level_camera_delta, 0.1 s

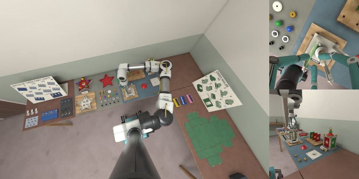R -108 955 390, 0 100 1, 97 -1 23, 24, tips 0 -18 200, 16 9 199, -16 9 200. Base. Camera 1144, 0 93 36, 100 0 0

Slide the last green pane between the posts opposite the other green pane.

R503451538500516500499t500500500i500500500m500500500 B500500500
